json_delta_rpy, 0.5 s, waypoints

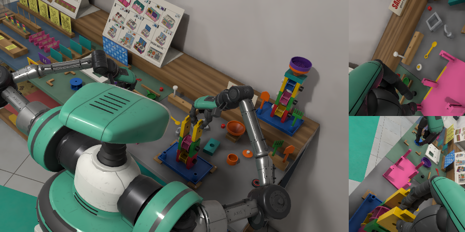R 471 -21 239, -1 3 -100, -2 100 3, 9, tips 15 34 124, 23 58 125, 7 58 125, -10 42 56, -22 42 51. L 445 316 198, 11 24 -97, -91 42 0, 0, tips 15 -37 125, 16 -57 126, 6 -43 74, -10 -40 66, -22 -39 60. Base. Camera -326 -439 1079, 62 41 -67, 62 -78 10

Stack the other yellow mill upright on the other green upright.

{"right": {"position": {"x": -0.1, "y": 0.3, "z": -11.9}, "grip": 0.00, "thumb": {"thumb_x": 1.9, "thumb_y": 20.4, "thumb_z": -7.5}, "index": {"index_x": -1.7, "index_y": -10.3, "index_z": -3.8}, "middle": {"middle_x": -1.3, "middle_y": -10.6, "middle_z": -4.9}, "ring": {"ring_x": -0.1, "ring_y": 0.2, "ring_z": -0.1}, "little": {"little_x": 0.7, "little_y": -0.8, "little_z": 0.7}}, "left": {"position": {"x": 0.1, "y": -0.2, "z": 0.2}, "rotation": {"roll": -0.1, "pitch": 0.0, "yaw": -0.1}, "thumb": {"thumb_x": 0.0, "thumb_y": -0.6, "thumb_z": -0.6}, "index": {"index_x": 0.1, "index_y": -0.2, "index_z": -0.2}, "middle": {"middle_x": 0.0, "middle_y": 0.1, "middle_z": 0.0}, "ring": {"ring_x": 0.0, "ring_y": 0.0, "ring_z": 0.3}, "little": {"little_x": 0.8, "little_y": 0.0, "little_z": -0.2}}}
